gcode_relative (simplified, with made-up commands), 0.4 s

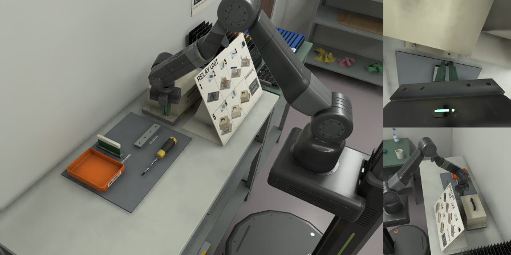R 633 42 71, 2 -6 -100, -95 -31 0, 8. Base. Camera 74 901 934, 34 -66 -68, -87 -50 5

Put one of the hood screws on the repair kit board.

G91 G1 X8.3 Y86.8 Z-4.4 A0.0 B0.0 C0.0 S0.3
